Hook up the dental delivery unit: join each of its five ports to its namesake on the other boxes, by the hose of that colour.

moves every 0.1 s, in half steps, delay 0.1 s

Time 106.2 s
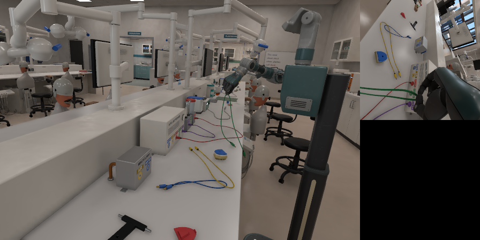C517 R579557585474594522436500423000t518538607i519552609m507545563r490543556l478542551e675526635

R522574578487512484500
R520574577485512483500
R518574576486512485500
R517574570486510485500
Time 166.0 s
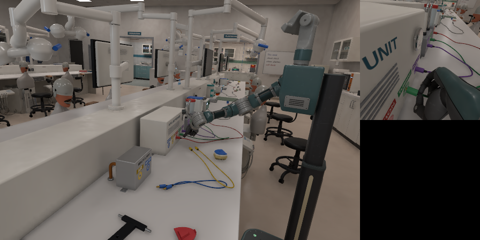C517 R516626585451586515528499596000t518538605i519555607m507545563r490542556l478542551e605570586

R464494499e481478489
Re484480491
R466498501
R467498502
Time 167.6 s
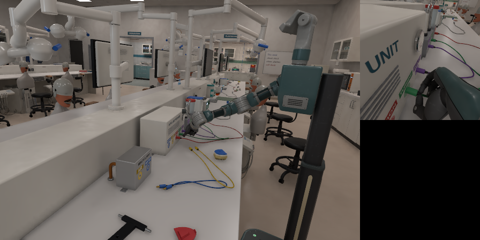C517 R516625585450586514527500596007t518531607i518562608m506543571r490541561l479541555e606570590

R518476495m500500502
R528460502501498498500m500500502r500500502l500500502e512490540
R540450513499494497500
R559450531499486497500l500500502
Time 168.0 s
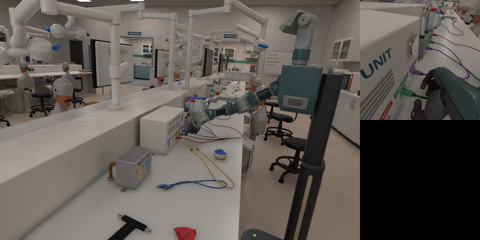C517 R520620585450586514526499597013t518527607i518567608m506543574r490540566l478540557e609569597

R575460547499480497500
R588474558501478496500e584490604
R593484562499476494500l500499501e593482601
R589486561499476494500e597478591
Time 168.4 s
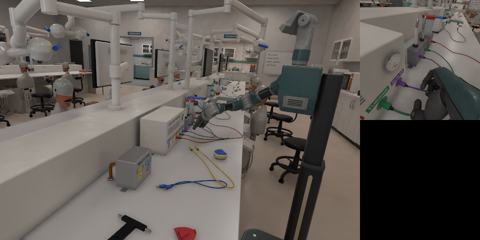C517 R536613595451587507513499599013t518527607i518567608m506543574r490540566l478540559e625567618

R582488554498478496500e595476577
R562488540499484497500l501500500e574478555
R541492526501488498500e551482535
R519496511501494498500
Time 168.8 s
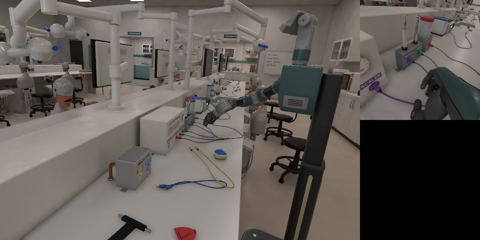C517 R551610606453588500499500600013t518527607i518567608m506543574r490540566l479539559e641563630

R506498502
hold
hold
hold
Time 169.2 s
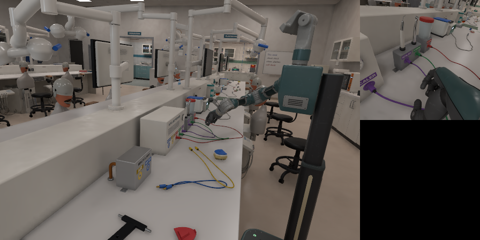C517 R552610607453588499497500600013t518527607i518567608m506543574r490540566l479539559e642562630

B500501500
B500504501
B499510502
B498518504
B497526506
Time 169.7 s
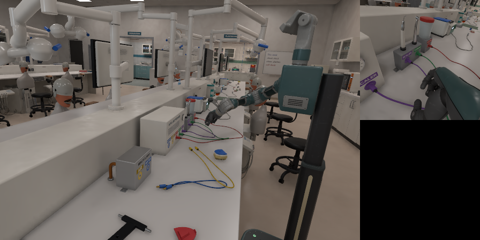C517 R551610605453588499497500600013t518527607i518567608m506543574r490540566l479539559e639562627

B497533508
B496539510
B495545511
B494551513
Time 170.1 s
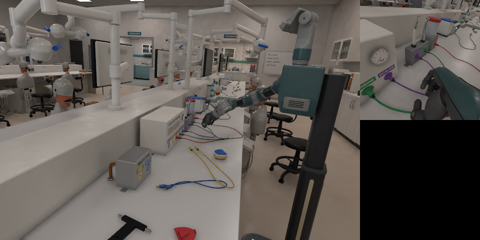C517 R542610586453588497494500600013t518527607i518567608m506543574r490540566l479539559e630562613

B494557514
B494562515
B493566516
B492569517
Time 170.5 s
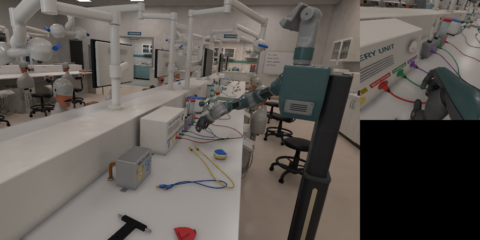C517 R531610562453588496491500600013t518527607i518567608m506543574r490540566l479539559e616562589

B492572518
B492575518
B492576519
B491577519
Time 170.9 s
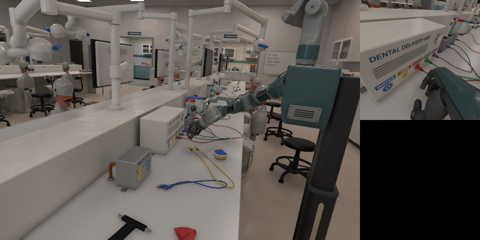C517 R516610528454588493485500599013t518527607i518567608m506543574r490540566l479539559e600562559

B491576519
B492576518
B492574518
B492572518
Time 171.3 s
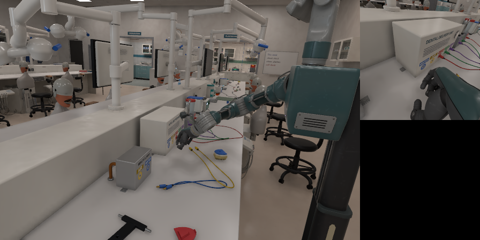C517 R502610488454588491480500598013t518527607i518567608m506543574r490540566l479539559e585562527

B492569517
B493565516
B494560515
B494555514
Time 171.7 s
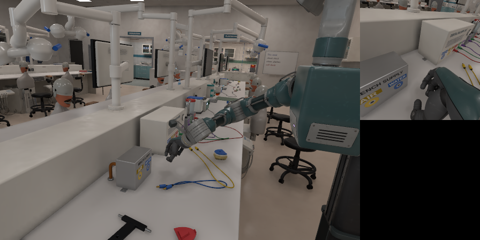C517 R493610459454588489476500597013t518527607i518567608m506543574r490540566l479539559e574562499

B495550512
B495545511
B496538509
B497531508
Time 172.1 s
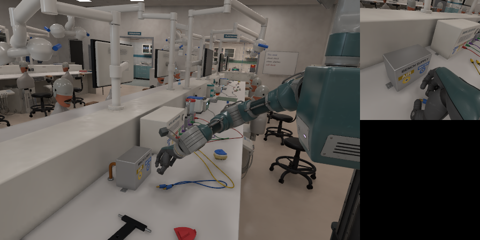C517 R487610435455588487472500596013t518527607i518567608m506543574r490540566l479539559e567562479

B498523506
B499516504
B499509502
hold
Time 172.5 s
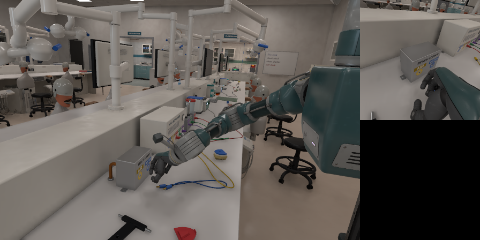C517 R484610424455588487471500596013t518527607i518567608m506543574r490540566l479539559e564562471

hold
hold
hold
hold
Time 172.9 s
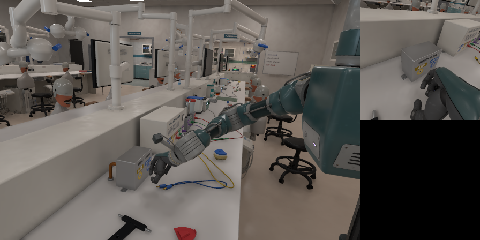C517 R484610424455588486471500596013t518527607i518567608m506543574r490540566l479539559e564562471

R508502506500498500500
R518504520500494500500
R535508541501490498500
R549510556502486497500
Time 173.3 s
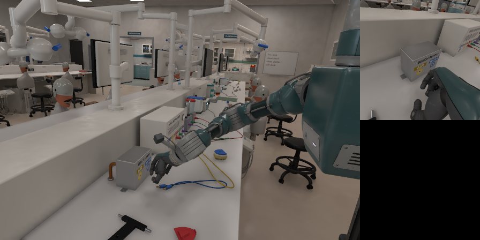C517 R486611427456588485468500595013t518527607i518567608m506543574r490540566l479539559e569561475

R557512569502482497500e581464563
R559512572499480497500e591454562
R558520571499480497500e592456553
R557532566502482497500e585464542
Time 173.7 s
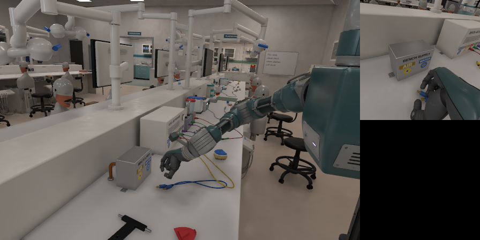C517 R497613441460589481457500590013t518527607i518567608m506543574r490540566l479539559e586553487

R548544557502482497500
R540548547501484498500
R529542535501488498500
R521528522501492498500
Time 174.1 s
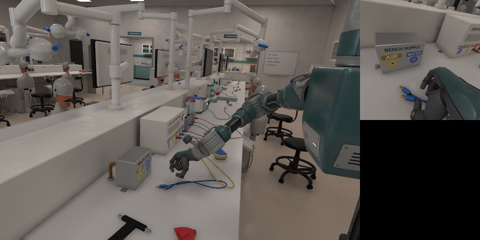C517 R507623452464590477446500584013t518527607i518567608m506543574r490540566l479539559e598549491

R509512508
hold
hold
hold
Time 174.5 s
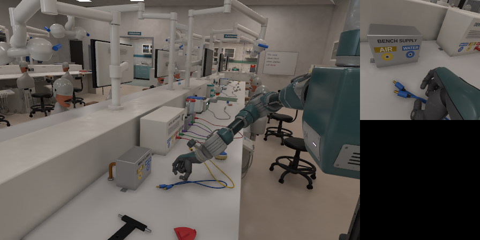C517 R509625454465591477444500583013t518527607i518567608m506543574r490540566l479539559e600549491

hold
hold
R501498498
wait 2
R493506495502496497500
R486516493505492493500
R477532487508488488500
R476542486512488486500
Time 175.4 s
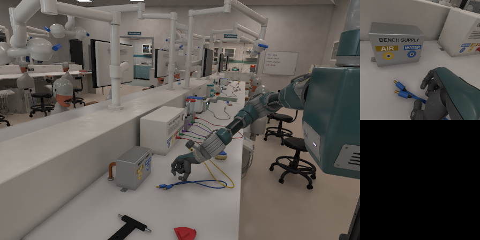C517 R507627454469592477441500581013t518527607i518567608m506543574r490540566l479539559e596551490

R480542486511490488500
R490534490507494493500e472512488
R496522495503498495500
R499512497
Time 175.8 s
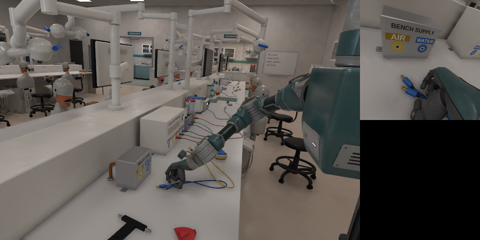C517 R503636452477595481436500577013t518527607i518567608m506543574r490540566l479539559e589554487

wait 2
Rt499500500
hold
Rt499503500i500497500
R502496497t499505500i500495500
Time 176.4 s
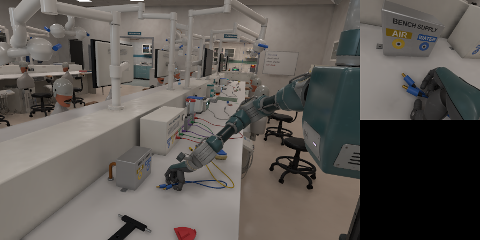C517 R503637452478596481436500577013t518527606i518567607m506543574r490540566l479539559e589554487

R502490497t500505500
Ri500495500
Ri500495500
Rt500501500i501495500
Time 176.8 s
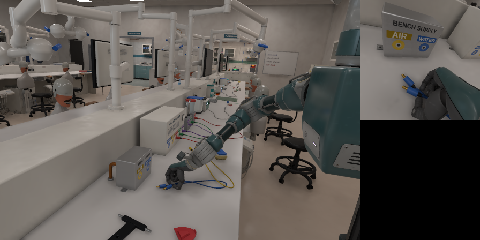C517 R503635452478596481436500577005t518532606i518561608m506543574r490540566l479539559e589554487

Rt500502500i501495500
R502500497t500503500i501495500
Rt500499500i500495500
Rt500498500i500494499
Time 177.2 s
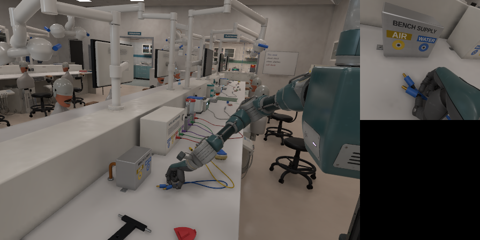C517 R503636452478596481436500577002t517533607i519557609m506543574r490540566l479539559e589554487

Ri501493499
Ri501494498
R501498498i501494498
R501492498t500501499i500497498
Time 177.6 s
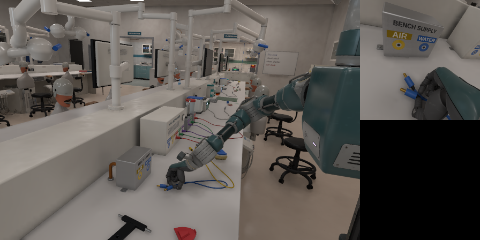C517 R503636452478596481436500577002t517530607i519554609m506543574r490540566l479539559e589554487

R501484498t500504498i501495497m500501499r500500499
R501470498t501507497i502493495m500500497r500500497l500500497
R501456498
R501454496t500504498i501494496m500500497r500500497
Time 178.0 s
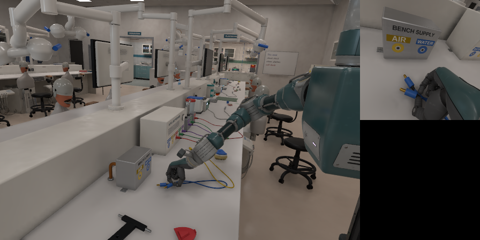C517 R503630452478596481436500577001t518533607i520554610m506543572r490540564l479539557e590552489

R501464496m500500497r500500497l501501498
R501480498i500495497m500500497l501501498
Rm500500497r500501498l500501498
Rm500501498r500501498
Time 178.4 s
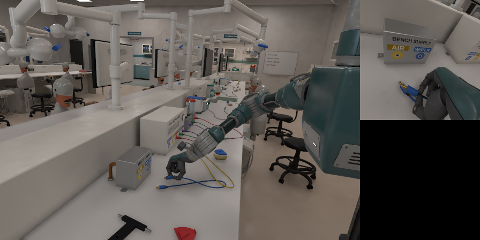C517 R503625452478596481436500577000t518535605i520552609m506543568r490540561l479540555e591550490

Ri500495497
R501498498r500501499
R504488508499504502500
R507476522499510502500
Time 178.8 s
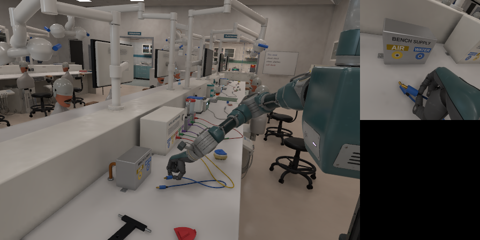C517 R503625452477596481437500578000t518535605i519552609m506544567r490541560l478540554e592550490

R508456544499518504500
R511440561498526506500
R515428573495530507500e542454519
R516426579495532507500e545452519
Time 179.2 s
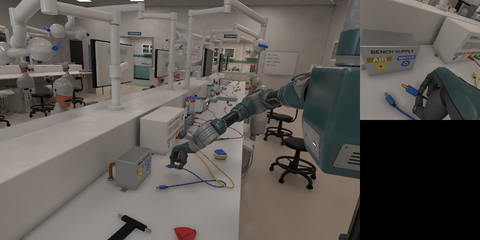C517 R505614464471594484450500587000t518535605i519552609m506544567r490541560l478540554e598543493

R516434586497532508500e543454515
R516448589497532508500
R518468597497532508500
R519484603497534508500
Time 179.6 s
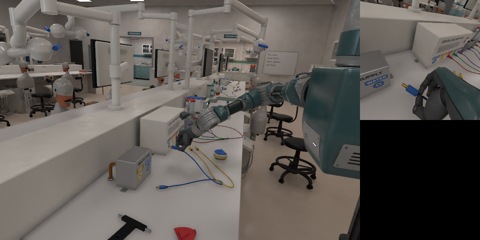C517 R508603483463592489471500596000t518535605i519552609m506544567r490541560l478540554e607536495

R520498606500534507500
R518504607502532508500
R517518602502532508500
R518532597500534510500
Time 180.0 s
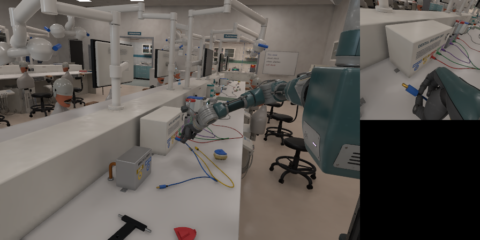C517 R512604506456590498494500600000t518535605i519552609m506544567r490541560l478540554e612534496

R516550589502534508500t499502500
R515562583502532508500i501495497
R512568578502530508500t500502499i501494497e470528494
R505566571503528507500t500503498i501494496m500500499r500501499l500500499e460532492
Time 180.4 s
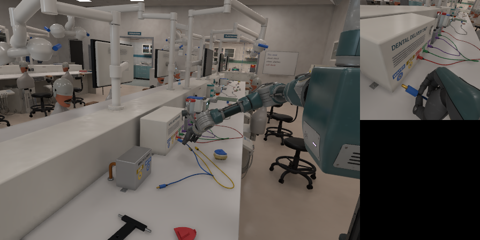C517 R514616524451587508517500599000t518535606i519552609m506544567r490541560l478540554e608539495

R491560555502520504500t500504498i501493496m500500498r500501498l500501498
R481552535501512503500t500505498m500501497r500501497
R478536519502506501500i502492495l500501498
R483520508t500506497
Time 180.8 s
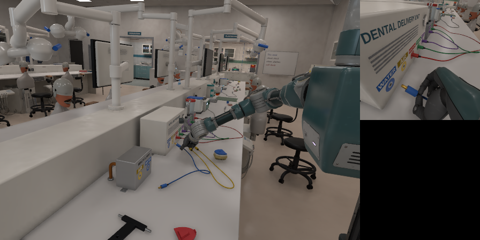C517 R511627534450586514527500596000t518535606i519551609m506545564r490543557l478541552e600546492

R491508499t500505498i501493496m500500499
Rt500503499i501495497
Rm500499501r500500501l501499501
R501498498m500499502l501499502
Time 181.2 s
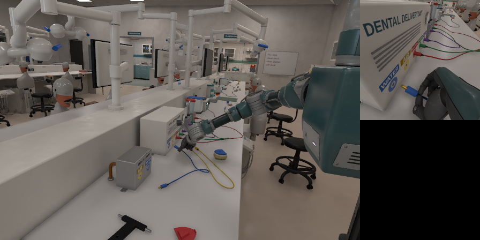C517 R510629534451586514527500596000t518535606i519551609m506545563r490543557l478541551e598547492

Rt500503499m500499503r500499502
R499498497
R488502499
R479506502499500502500
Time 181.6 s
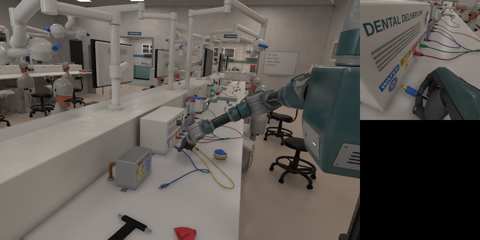C517 R508629534451586514527500596000t518535606i519551609m506544566r490542559l479541553e597547492

R474504502
R479500502
R483496503
R489496502
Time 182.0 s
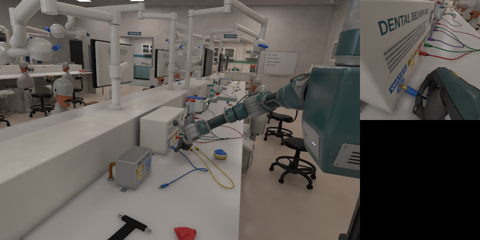C517 R504630535450586514527500596000t518535606i519551609m506544566r490542559l479541553e593549490

R494486498
R496476495
R493470493t501504498i501494496
R488470492t501505497m500501499r499501499l500501499
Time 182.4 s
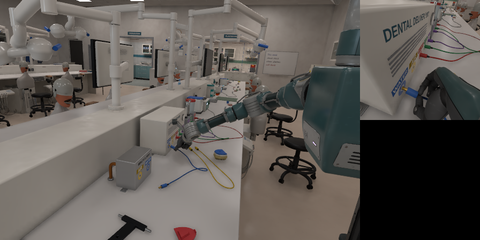C517 R504627535451586514527500596000t517534607i519551609m506544566r490542559l479541553e594548491

R486478493t501506497i501493495m500501498r499501498
R487486494i502492495l500501498
Rt501507497m500501498r500501498
R493494495
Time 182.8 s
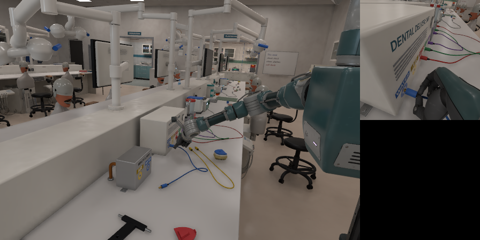C517 R503625535451586514528500596000t517535606i519552609m506545563r490543556l478542551e593548491

hold
R486494495
R477494494
R466494493e471502492
R457492492
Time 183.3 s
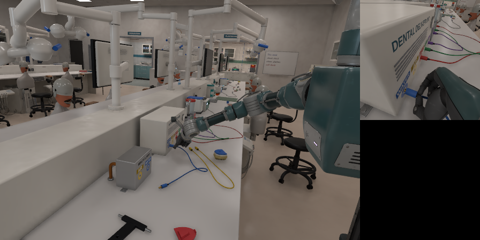C517 R503625535451586514528500596000t517535606i519552609m506545563r490543556l478542551e592548490

R452490492
R456492489
R456490489
R458492491
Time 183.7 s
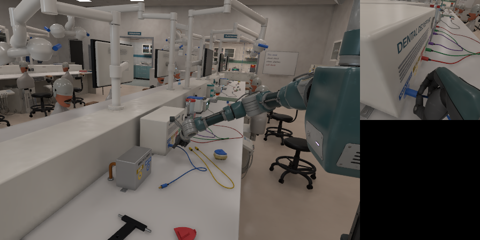C517 R502625535452586515529499596000t517536606i519553608m506545563r490543556l478542551e590548490

R460494492
R461496493
R475496495
R491494499
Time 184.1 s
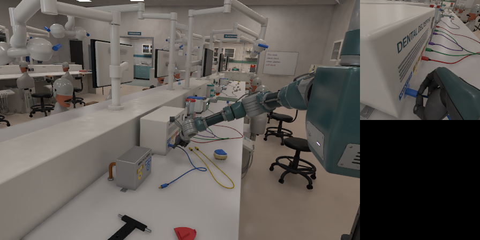C517 R502625535451586515529500596000t517536606i519553608m506545563r490543556l478542551e590549490

R500494500
R504494501
R501494498
hold
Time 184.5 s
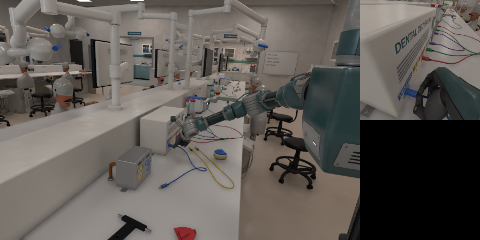C517 R502625536450586514527500596000t517535606i519552609m506545563r490543556l478542551e592547491

hold
R499496494t501505497i502492495
R501496496t501500500i500501497m500498503r500499502l501498502
R503496495t500494500i499510499m500498508r500498507l501498507
